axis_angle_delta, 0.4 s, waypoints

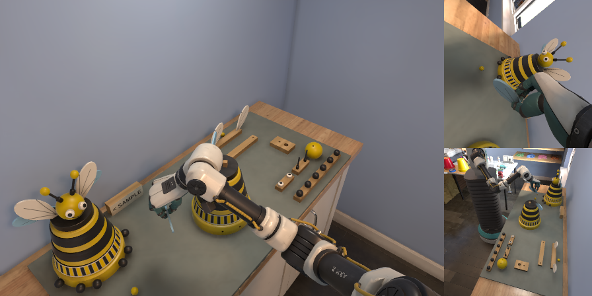R 545 -414 221, 19 -21 -96, 79 61 3, 0, tips 15 38 124, 25 51 126, 5 53 125, -10 43 56, -22 41 51. Base. Camera 187 83 928, 28 -72 -63, -94 -35 -1

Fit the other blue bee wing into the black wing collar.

position: -3.5 -11.2 5.2; rotation: 0.11 0.02 -0.99 17.6; thumb: 0.3 1.9 -0.8; index: -0.3 -1.0 -0.4; middle: 0.0 -0.8 -0.4; ring: 0.0 -0.1 0.0; little: 0.0 0.0 0.0
base: 0.0 0.0 0.0
